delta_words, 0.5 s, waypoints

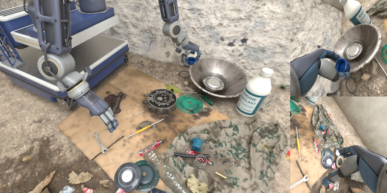R -151 427 355, -1 100 1, 87 1 -49, 81, tips 12 -11 103, 18 89 104, 4 90 105, -11 90 102. L 244 469 799, 9 99 10, -99 10 -10, 38, tips 13 -12 105, 20 -63 106, 5 -63 105, -8 -36 47. Camera 657, -2 68 74, 100 2 0

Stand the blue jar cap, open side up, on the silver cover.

R right 0 tipaway 0t500500500i500500500m499500500 L right 111 down 21 near 18 cw 15 tipleft 1 close 15t501488499i499505499m500506498r500500500
